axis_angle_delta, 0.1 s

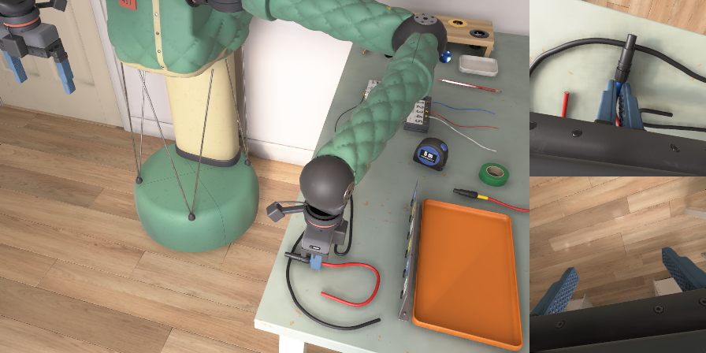R 636 79 247, 0 0 -100, 0 100 0, 110. L 706 689 17, 1 0 -100, -100 -6 -1, 6. Camera 1258 791 761, -68 -26 -69, -35 94 -1

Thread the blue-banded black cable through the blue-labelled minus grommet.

right position: 0.0 0.0 0.0
left position: 0.0 -0.1 0.0; rotation: 0.81 0.59 -0.05 0.3; gripper: 2.2
